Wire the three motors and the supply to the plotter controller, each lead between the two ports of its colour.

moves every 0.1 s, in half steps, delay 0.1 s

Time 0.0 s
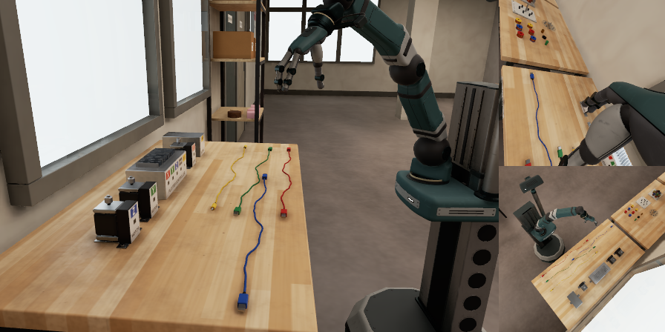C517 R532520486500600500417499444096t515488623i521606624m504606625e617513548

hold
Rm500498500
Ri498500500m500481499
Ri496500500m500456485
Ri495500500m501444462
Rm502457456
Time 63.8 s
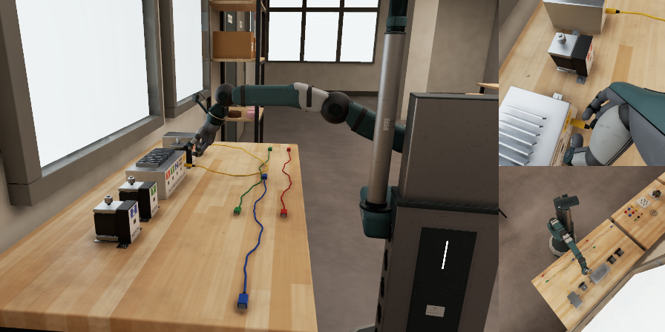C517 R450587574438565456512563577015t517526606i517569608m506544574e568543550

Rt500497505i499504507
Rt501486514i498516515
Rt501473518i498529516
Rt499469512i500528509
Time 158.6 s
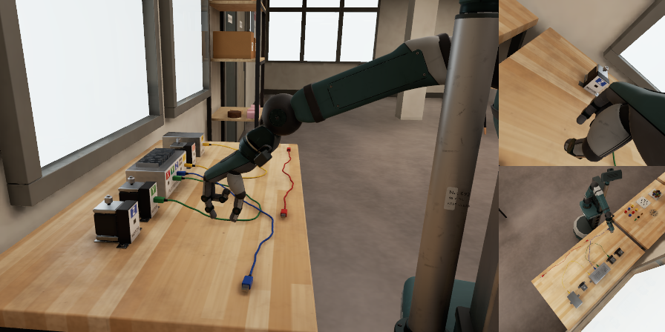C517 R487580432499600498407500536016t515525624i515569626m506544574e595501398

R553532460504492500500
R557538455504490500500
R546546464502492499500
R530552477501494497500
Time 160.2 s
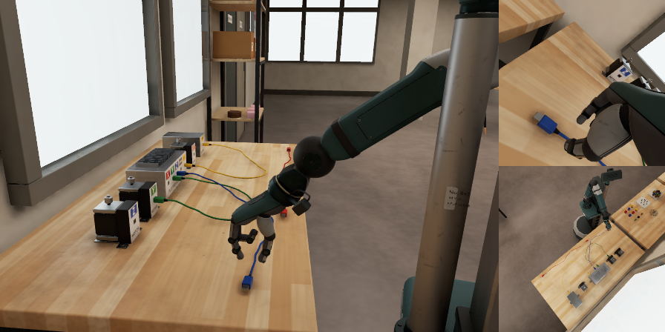C517 R501597422501600501404500528016t515525624i515569626m506544574e601499395

R511442545507500500500
R520460582513500499500
R528474610520498497500
R534482623524498497500
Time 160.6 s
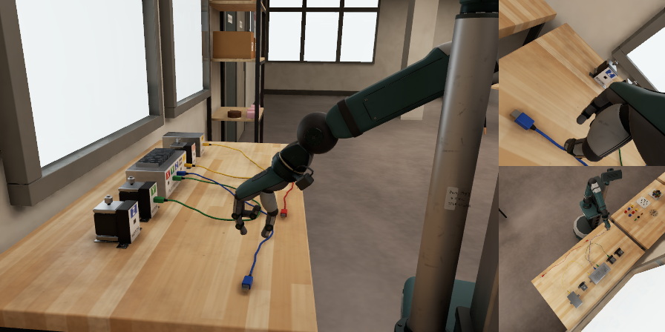C517 R503586431501600507404499528016t515525624i515569626m506544574e606498394

R533484630525498494500
R533486630524498492500
R534488627524498492500
R532488619522496494500
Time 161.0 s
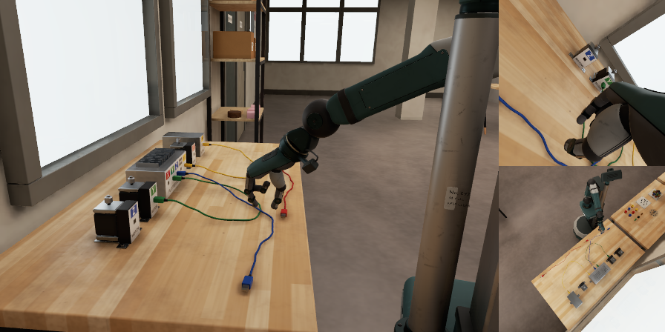C517 R510582458504597523403498526016t515525624i515569626m506544574e606498398

R528490603519496493500
R523492582515498493500
R516496549510498496500
R507498519
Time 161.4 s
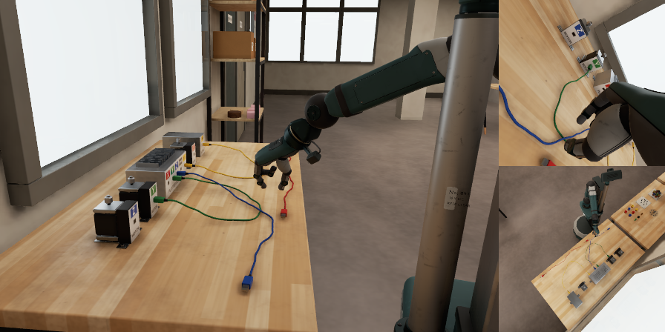C517 R515580478508593535403499524016t515525624i515569626m506544574e603500404

hold
hold
hold
hold
R502500499
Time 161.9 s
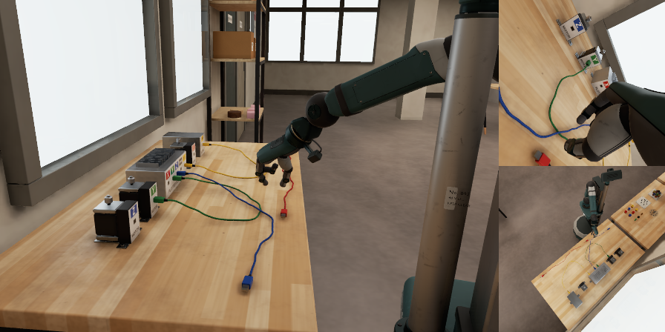C517 R516580482509592538403500524016t515525624i515569626m506544574e603500404

hold
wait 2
B497500504
B490500515
B479499532
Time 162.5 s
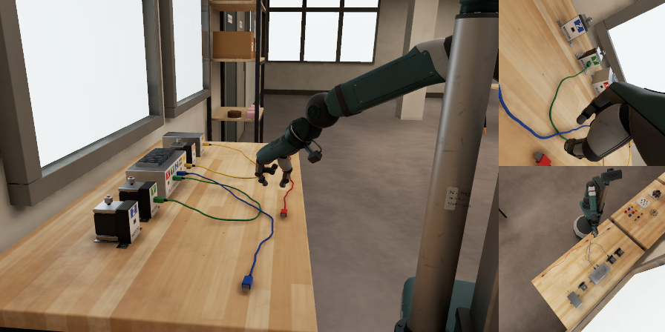C517 R516580482509592538403500523016t515525624i515569626m506544574e602500404

B469499547
R498498496 B462498557
B458498564
R499500498 B457498567
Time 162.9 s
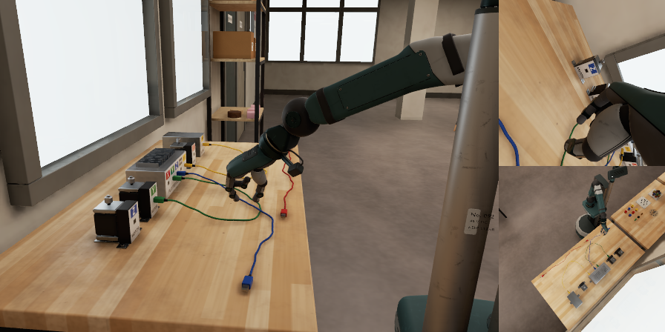C517 R495580451503592539400500507016t515525624i515569626m506544574e595500390

R501500497 B458498564
B463498557
B471499545
R501500504 B481499529
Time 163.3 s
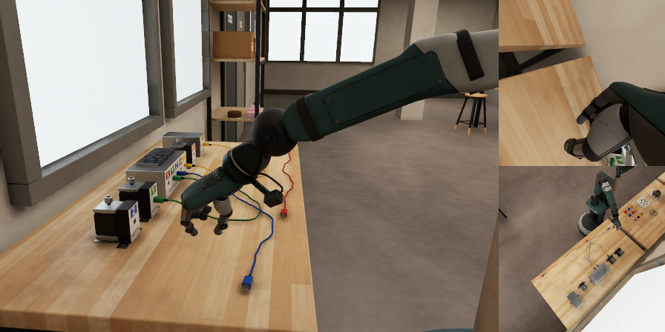C517 R479580410495592539401500489016t515525624i515569626m506544574e587500369

B491500513
R501500504 B491500496
B480500478
B463501462
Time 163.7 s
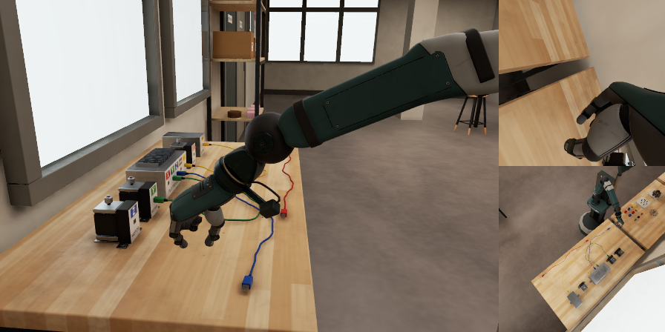C517 R477580404495592539401500487016t515525624i515569626m506544574e586500362

R501498496500500500500 B451502449
R502500500 B446503443
B447503444
B453502452
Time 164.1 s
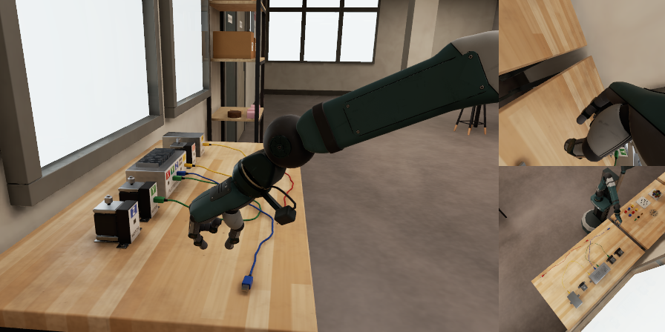C517 R487580401501592539400500502016t515525624i515569626m506544574e588500346

B464501465
B480501480
hold
R501500502
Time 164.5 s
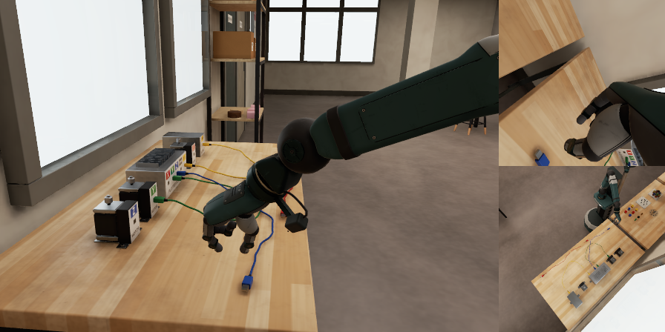C517 R492580399504592539401500512016t515525624i515569626m506544574e588500332

hold
hold
R500500500
hold
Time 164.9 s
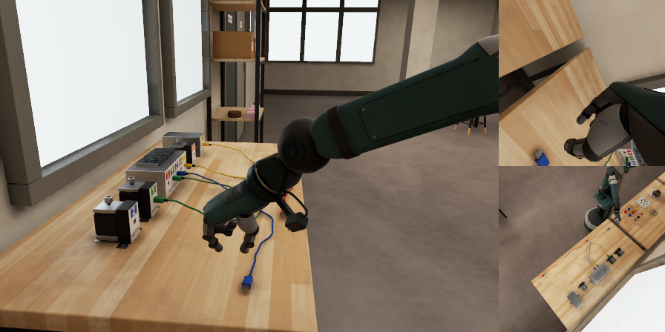C517 R492580399504592539401500511016t515525624i515569626m506544574e588500333

hold
hold
R510510522500504500500
R521520546500510500500
R529530568500514500500
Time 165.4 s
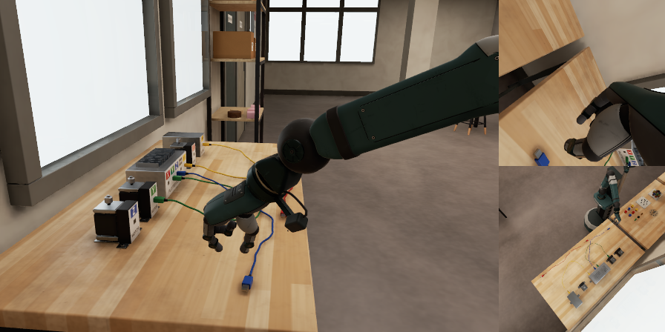C517 R493581400505592539401500512016t515525624i515569626m506544574e587500333

R533536577500516500500
R530546566500514500500
R521552547503508501500
R512548526503504501500
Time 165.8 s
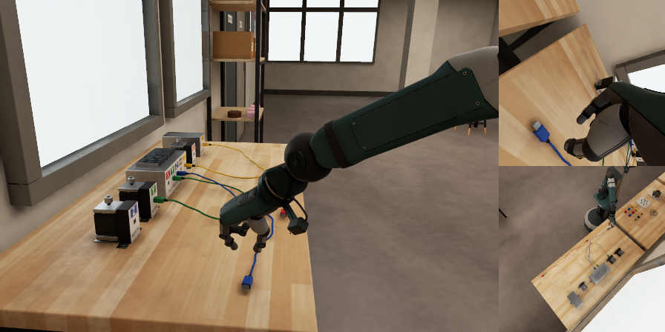C517 R499589414509592538403500523016t515525624i515569626m506544574e584502339

R506540508
R503524501
hold
R500500500
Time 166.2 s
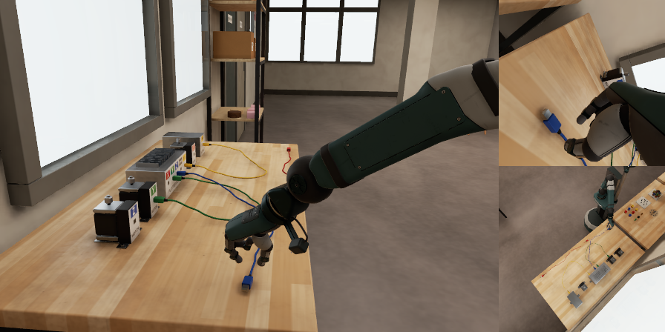C517 R500597418509592539403499525016t515525624i515569626m506544574e581504343

hold
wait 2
R497510488500498500500t501503499i500497499
R496522476t500505499i500495499m500500498
R496526477497498499500t500502500i500497500m500499500
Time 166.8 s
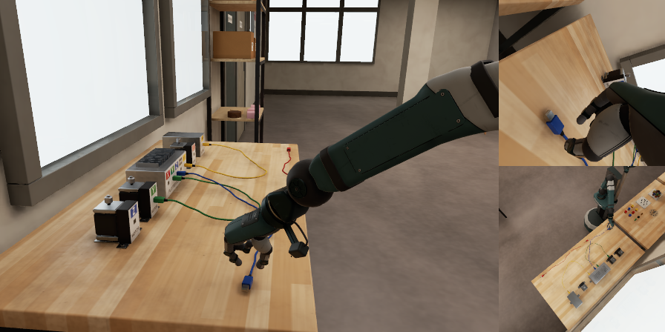C517 R500599416509592539403499524014t515526624i515567625m506544574e581504343

R498524486t500502500i500497500m500500498
R499524492t500502500m500500497
R498520496t500501500m500500501
R499512498t500502500i500497500m500500501
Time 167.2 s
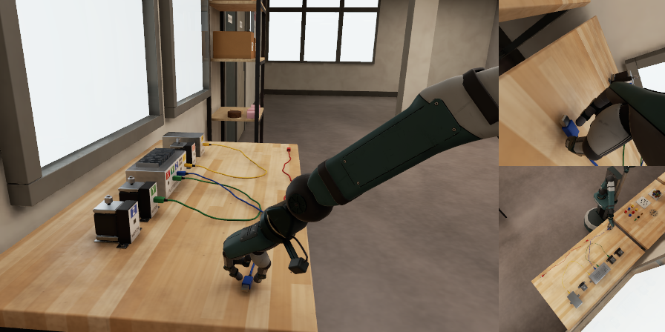C517 R500604413509592538403500523010t515529624i516564625m506544571e580505343

Rt500503500i500497500m500500503
Ri500497500
R500500500500500500500t500503500i500496500
Rt500503500i500496500
Rt500501500i500498500
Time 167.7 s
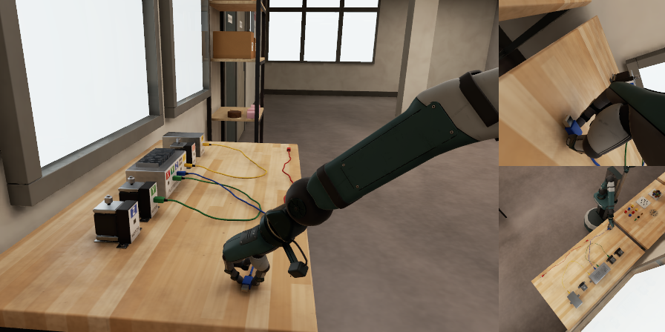C517 R499605413509592538403500523006t515531624i516562625m506543574e579505343

R500500500t500502499i500497499m500500498
Rt500505499i501495499m500500497
R501500502492508501500m500500497
R502498504485518505500m500500497
R501498506477530508500m500500497
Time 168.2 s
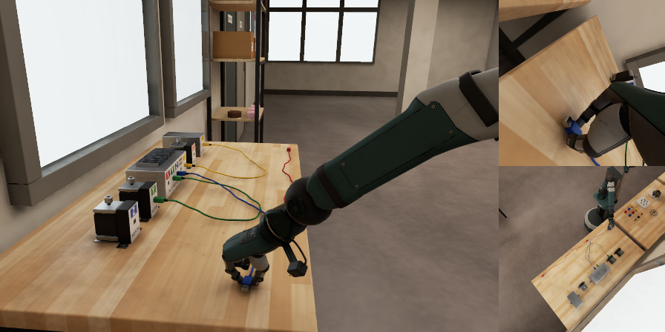C517 R499605413509593535403500525005t515532624i516561626m506544572e579505344

R501500506472538511500
R501500506472542515500
R502500505473544517500
R505500506473546519500
